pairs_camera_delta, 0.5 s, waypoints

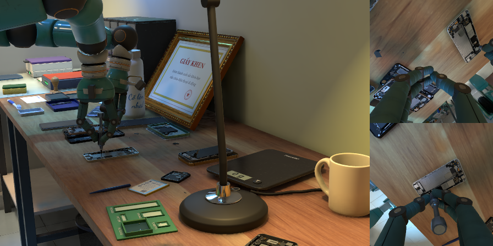R -210 31 1248, 3 97 25, 100 -2 -7, 3, tips 0 -9 145, 12 9 146, -12 13 145. L -206 0 1389, -18 98 1, -34 -5 -94, 0, tips 0 6 145, 12 -4 146, -12 -3 146. Base. Camera 391, -2 -97 -25

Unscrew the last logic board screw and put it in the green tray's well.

R: position x=-2 y=+3 z=-3 rotation rx=-1.7 ry=-46.6 rz=-11.7 grip=-3 thumb thumb_x=+0 thumb_y=+21 thumb_z=-11 index index_x=+0 index_y=-10 index_z=-5 middle middle_x=+0 middle_y=-23 middle_z=-11 | L: position x=+0 y=+0 z=+0 thumb thumb_x=+0 thumb_y=-2 thumb_z=-1 index index_x=+0 index_y=+2 index_z=-1 middle middle_x=+0 middle_y=+2 middle_z=+0 | base forward=+0 left=+0 turn_left=+0.0
